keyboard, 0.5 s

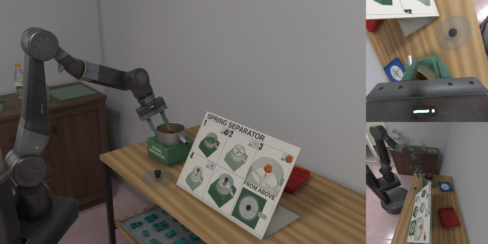R -83 604 1438, 42 91 -6, -87 38 -33, 43. Base. Camera 777, 0 37 93, 100 0 0

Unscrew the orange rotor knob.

> d19 r6 w72 i10 e27 j13
